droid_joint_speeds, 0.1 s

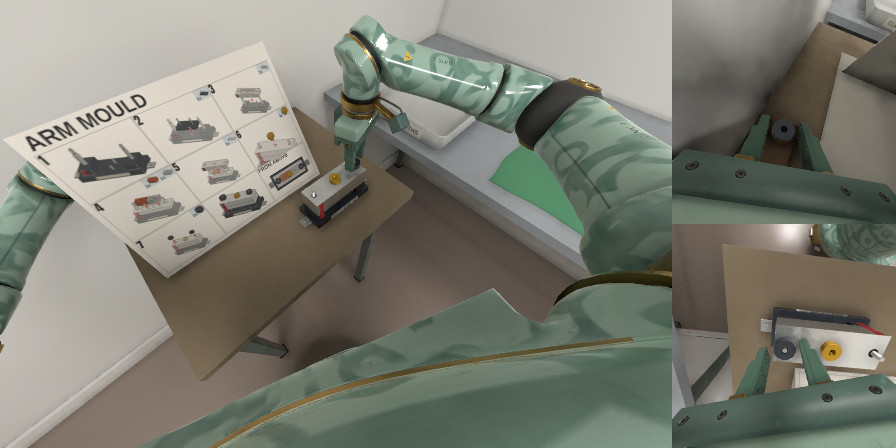R joints 84 41 -71 99 -144 121 151, 528 -208 97, 0 0 -100, -66 75 0, 39. L joints 64 31 -46 53 -98 59 -77, 716 220 32, 49 -65 -58, -80 -60 0, 37. Torso joints 244. Base. Camera 170 -24 481, 48 -18 -86, -36 -93 0

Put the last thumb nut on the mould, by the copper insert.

[0.25, 0.04, -0.26, 0.00, 0.28, -0.16, -1.36, 0.65, 0.01, -0.03, 0.00, -0.07, 0.02, 0.03, -0.08, 0.96, 0.000, 0.000, 0.000, 0.00]
